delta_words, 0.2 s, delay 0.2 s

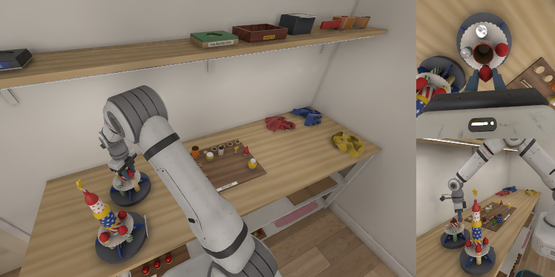R -359 652 497, 1 100 0, 36 0 93, 30. Camera 1586, 0 66 75, 100 0 0

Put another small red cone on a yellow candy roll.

R down 9 tipaway 0 close 6
